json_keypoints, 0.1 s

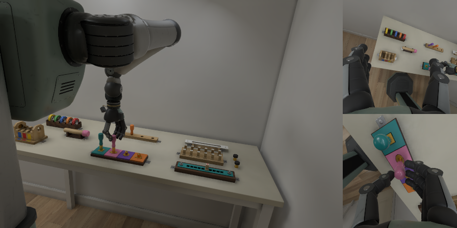R 427 -109 107, 1 0 -100, 88 -47 1, 21, tips 0 -20 145, 23 18 146, 0 19 147, -23 18 146. L 432 384 439, 62 -18 -77, 2 -97 25, 126, tips 0 76 145, 23 -74 147, 0 -74 147, -23 -74 147. Base. Camera -411 -427 520, 95 6 -30, 9 -99 9
{"right": {"points": [426.4, -108.9, 226.7, 409.5, -99.7, 106.6, 445.4, -118.8, 106.9], "thumb": [0.0, -19.7, 145.0], "index": [23.0, 18.4, 146.4], "middle": [0.0, 18.7, 147.0], "ring": [-23.0, 18.5, 146.4]}, "left": {"points": [358.2, 405.7, 531.2, 433.6, 313.1, 457.2, 430.5, 454.6, 421.1], "thumb": [0.0, 75.8, 144.9], "index": [23.0, -74.1, 146.5], "middle": [0.0, -74.1, 146.5], "ring": [-23.0, -74.1, 146.5]}, "base": [0.0, 0.0, 0.000]}

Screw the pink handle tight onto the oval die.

{"right": {"points": [425.5, -108.5, 227.1, 409.9, -99.8, 107.0, 443.1, -117.6, 107.3], "thumb": [0.0, -19.7, 144.0], "index": [23.0, 14.4, 146.4], "middle": [0.0, 18.7, 146.0], "ring": [-23.0, 15.4, 146.3]}, "left": {"points": [358.0, 405.4, 531.1, 433.4, 312.8, 457.1, 430.4, 454.4, 421.1]}}
